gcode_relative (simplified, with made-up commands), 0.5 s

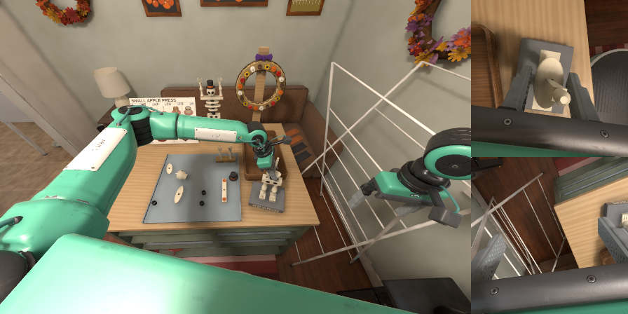R 389 -324 345, 0 0 -100, 0 100 0, 110. L 555 -71 223, -3 -47 -88, -100 6 0, 41. Base. Head 11 47. Camera 134 13 747, 67 13 -73, 19 -98 0

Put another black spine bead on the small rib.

T2 G91 G1 X-0.9 Y47.9 Z41.7 A0.1 B-0.1 C1.4 S41.1
